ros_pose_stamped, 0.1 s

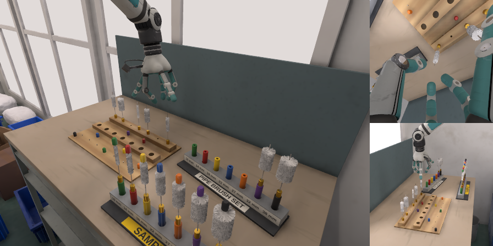R 648 188 224, 4 -20 -98, 98 18 0, 38, tips 0 -27 146, 112 -36 130, 16 22 147, -16 22 147, -113 -37 129. Base. Camera 288 -454 517, 52 71 -47, 81 -58 2
pose: {position: {x: 0.6479, y: 0.1884, z: 0.2243}, orientation: {x: 0.636, y: 0.765, z: -0.067, w: 0.080}}
gripper: {position: 0.0380}
thumb: {thumb_x: 0.0000, thumb_y: -0.0272, thumb_z: 0.1464}
index: {index_x: 0.1118, index_y: -0.0363, index_z: 0.1302}
middle: {middle_x: 0.0156, middle_y: 0.0218, middle_z: 0.1468}
ring: {ring_x: -0.0159, ring_y: 0.0217, ring_z: 0.1465}
little: {little_x: -0.1132, little_y: -0.0371, little_z: 0.1287}
base: {forward: 0.0000, left: 0.0000, turn_left: 0.000}

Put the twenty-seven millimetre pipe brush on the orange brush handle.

pose: {position: {x: 0.6367, y: 0.2419, z: 0.2181}, orientation: {x: 0.648, y: 0.755, z: -0.066, w: 0.078}}
gripper: {position: 0.0385}
thumb: {thumb_x: 0.0000, thumb_y: -0.0273, thumb_z: 0.1464}
index: {index_x: 0.1136, index_y: -0.0371, index_z: 0.1283}
middle: {middle_x: 0.0158, middle_y: 0.0221, middle_z: 0.1464}
ring: {ring_x: -0.0163, ring_y: 0.0221, ring_z: 0.1461}
little: {little_x: -0.1138, little_y: -0.0367, little_z: 0.1284}
